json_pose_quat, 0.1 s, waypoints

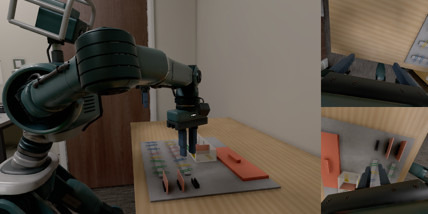R 422 -233 82, 1 0 -100, -91 -42 -1, 22. L 344 282 147, 0 0 -100, 0 -100 0, 110. Base. Camera 258 -800 305, 15 98 -16, 99 -16 -2
{"right": {"position": [0.422, -0.233, 0.082], "rotation": [0.001, -0.841, 0.540, -0.004], "gripper": 0.022}, "left": {"position": [0.344, 0.282, 0.147], "rotation": [0.000, 1.000, 0.000, 0.000], "gripper": 0.110}, "base": [0.000, 0.000, 0.000]}

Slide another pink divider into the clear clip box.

{"right": {"position": [0.396, -0.270, 0.082], "rotation": [0.001, -0.764, 0.645, -0.005]}, "left": {"position": [0.344, 0.283, 0.146]}}
